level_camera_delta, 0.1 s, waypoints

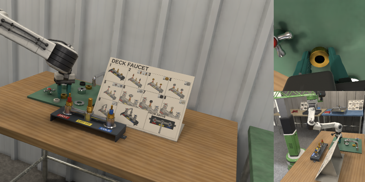R -303 580 1327, 0 100 1, 88 0 48, 36. Base. Camera 606, 5 35 93, 99 -14 0

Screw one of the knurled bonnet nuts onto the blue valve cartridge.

R500490495500501500490 B500500500
